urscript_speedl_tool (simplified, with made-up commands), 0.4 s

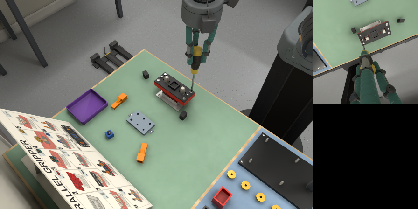R 97 571 570, 0 100 -1, -92 0 39, 31. Base. Camera 809, -3 82 57, 100 3 0

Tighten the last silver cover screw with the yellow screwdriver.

speedl(in_tool([-0.002, -0.001, 0.005, 0.01, 0.00, -2.21]), a=5)
rq_move(211)
set_base([0.000, 0.000, 0.000])
